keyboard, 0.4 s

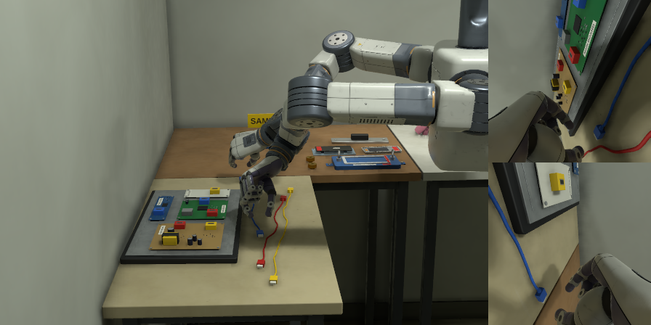R -22 624 1960, -11 70 71, -99 0 -15, 16, tips 15 25 125, 15 68 126, 6 43 74, -10 40 66, -21 40 60. L 20 621 1566, 8 70 -71, 99 0 11, 15, tips 15 -25 125, 15 -68 125, 6 -43 74, -10 -40 66, -22 -39 60. Base. Camera 678, -1 30 95, 100 3 0

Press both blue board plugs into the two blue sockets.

R> f1 x2 thumb 0 1 0 index -1 1 0 ring -1 0 0 little 0 -1 0 L> f4 x1 ring -1 0 0
